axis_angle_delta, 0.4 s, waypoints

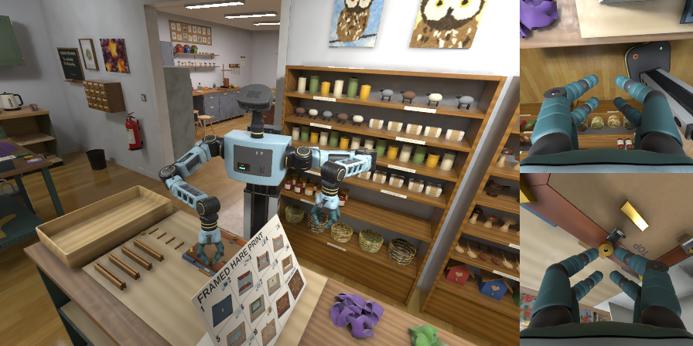R 519 -28 72, 19 9 -98, -43 90 0, 20, tips 18 -18 130, 19 18 131, -19 13 129, -19 -13 129. L 320 372 212, 0 0 -100, -32 -95 0, 21, tips 18 19 131, 19 -19 131, -19 -19 131, -19 19 131. Base. Camera 1159 336 787, -87 -25 -42, -29 96 4

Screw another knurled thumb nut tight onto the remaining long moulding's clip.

right position: -1.6 0.9 0.0; rotation: 0.00 0.00 1.00 63.4; gripper: 2.1; thumb: 0.0 -0.1 0.1; index: 0.0 0.1 0.0; middle: 0.0 0.6 0.2; ring: 0.0 -0.5 0.2
left position: 0.0 0.0 0.0; rotation: 0.98 0.20 0.00 0.1; gripper: 2.1; thumb: 0.0 0.0 0.0; index: 0.0 0.0 0.0; middle: 0.0 0.0 0.0; ring: 0.0 0.0 0.0
base: 0.0 0.0 0.0
